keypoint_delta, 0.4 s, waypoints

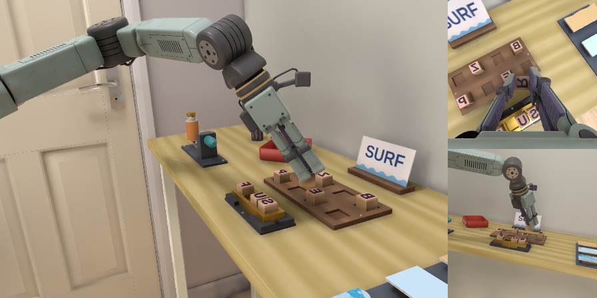R 128 205 577, 52 85 -8, -15 0 -99, 25. Camera 303, -2 28 96, 100 7 0

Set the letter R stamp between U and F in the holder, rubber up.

R478500468447500580504500610
